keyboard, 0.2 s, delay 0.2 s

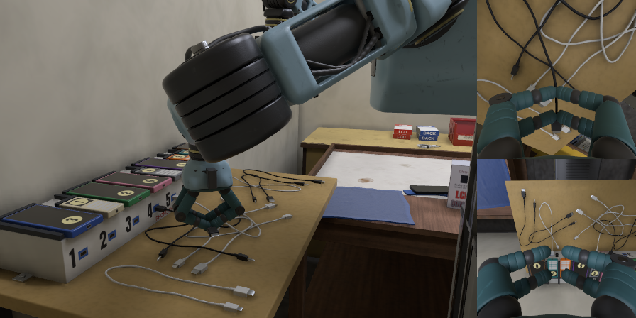R 84 74 1025, -6 100 2, -36 0 -93, 12, tips 19 -14 109, 19 14 109, -19 15 109, -19 -14 109. L -56 296 668, 0 100 0, 96 0 27, 0, tips 19 5 110, 19 -7 111, -19 -8 108, -19 7 108. Base. Camera 1199, 0 24 97, 100 1 0

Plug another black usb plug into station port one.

L> a22 s14 e17
